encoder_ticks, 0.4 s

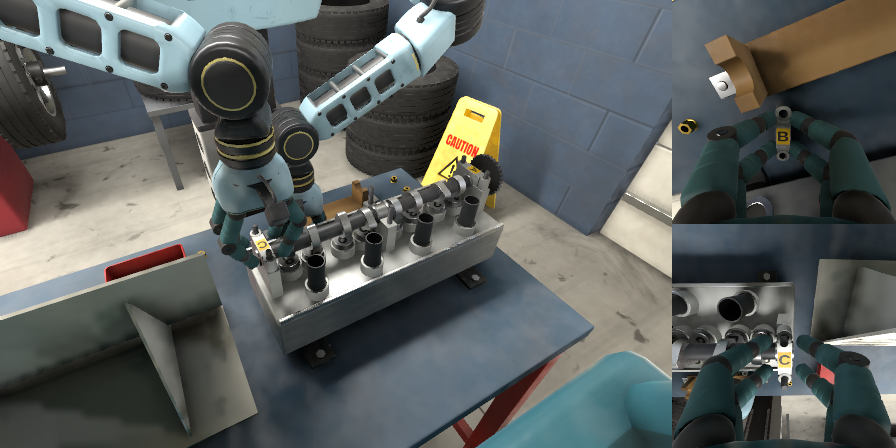R joints 95 34 -114 101 -89 70 -24, 450 -123 171, -2 -1 -100, 0 -100 1, 25, tips 19 -21 131, 19 21 131, -19 21 131, -19 -21 131. L joints 72 7 -119 94 -113 62 167, 322 -20 19, 0 0 -100, 35 94 0, 9, tips 19 12 130, 19 -13 130, -19 -13 130, -19 12 130. Torso joints 803. Base. Camera 796 -202 509, -66 35 -66, 48 88 0
3134,2436,753,3202,1037,2841,1776,25,19,-21,131,19,21,131,-19,21,131,-19,-21,131,2865,2128,697,3117,762,2755,3951,9,19,12,130,19,-13,130,-19,-13,130,-19,12,130,803,0,0,2048

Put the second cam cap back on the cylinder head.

3134,2436,753,3202,1037,2841,1776,26,19,-21,131,19,21,131,-19,21,131,-19,-21,131,2878,2135,704,3138,769,2766,3956,0,19,-10,118,19,21,108,-19,22,108,-19,-21,108,803,0,0,2048
